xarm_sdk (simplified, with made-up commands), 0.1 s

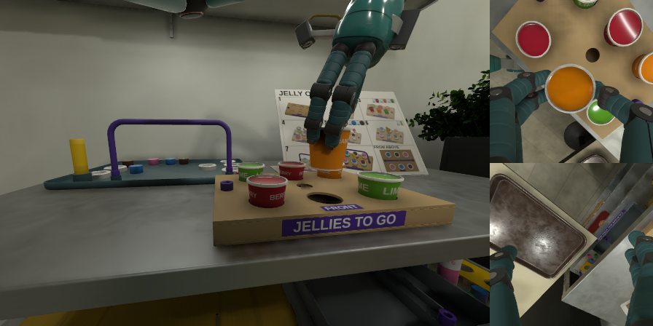R 418 -207 241, 0 0 -100, 0 100 0, 126, tips 0 -75 146, 12 74 147, -12 74 147. L 418 143 122, -2 24 -97, 100 9 0, 41, tips 0 29 145, 12 -29 146, -12 -29 147. Base. Head 43 9. Camera 164 63 121, 72 67 -16, 68 -73 0
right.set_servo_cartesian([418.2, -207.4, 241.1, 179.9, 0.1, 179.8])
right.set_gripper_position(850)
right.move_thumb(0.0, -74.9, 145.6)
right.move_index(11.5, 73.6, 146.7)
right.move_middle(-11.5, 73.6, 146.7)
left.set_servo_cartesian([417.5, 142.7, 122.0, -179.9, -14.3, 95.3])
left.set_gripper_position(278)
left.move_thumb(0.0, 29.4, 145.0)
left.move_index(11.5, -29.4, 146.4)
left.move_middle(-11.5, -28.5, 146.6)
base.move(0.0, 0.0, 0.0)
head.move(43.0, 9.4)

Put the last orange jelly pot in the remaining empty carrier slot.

right.set_servo_cartesian([418.3, -207.3, 240.9, 179.9, 0.1, 179.8])
left.set_servo_cartesian([417.5, 142.7, 112.0, -179.9, -14.2, 95.3])
left.set_gripper_position(179)
left.move_thumb(0.0, 17.4, 141.7)
left.move_index(11.5, -20.4, 144.5)
left.move_middle(-11.5, -18.5, 144.1)
